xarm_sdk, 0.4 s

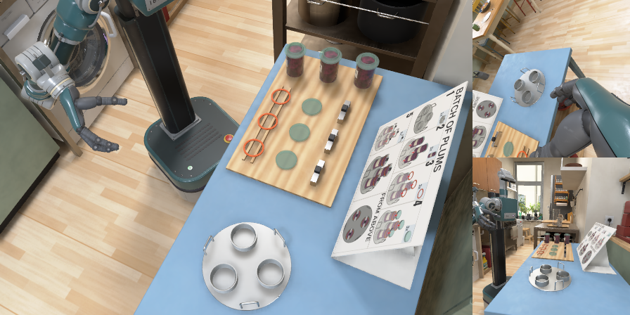R 394 -324 272, 59 69 -42, 55 -72 -42, 92, tips 15 -7 124, 21 99 125, 4 101 125, -12 101 122, -28 100 104. Camera 1069 -418 1052, -45 26 -85, 63 77 -10
arm.set_servo_cartesian([393.7, -324.3, 272.3, -134.9, -53.6, -1.8])
arm.set_gripper_position(811)
arm.move_thumb(15.1, -6.5, 124.2)
arm.move_index(21.0, 99.3, 125.5)
arm.move_middle(4.0, 100.8, 125.3)
arm.move_ring(-12.5, 100.8, 121.7)
arm.move_little(-28.1, 100.2, 104.4)

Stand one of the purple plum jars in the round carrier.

arm.set_servo_cartesian([443.0, -248.0, 260.2, -147.0, -52.9, 14.9])
arm.set_gripper_position(646)
arm.move_thumb(15.1, 10.7, 125.4)
arm.move_index(21.0, 89.3, 126.5)
arm.move_middle(4.0, 92.6, 125.3)
arm.move_ring(-12.5, 93.2, 121.7)
arm.move_little(-28.1, 93.7, 107.7)
